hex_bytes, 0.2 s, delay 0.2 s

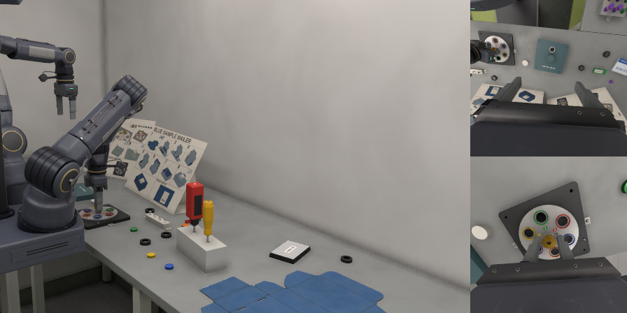R -475 603 1645, 0 100 0, 45 0 -89, 35. L -655 309 1869, 0 100 0, -67 0 74, 110. Base. Camera 651, 1 24 97, 100 -4 0

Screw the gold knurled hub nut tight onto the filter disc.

7FF7FF8047FF8002EAB0D800800800800800800000800800800
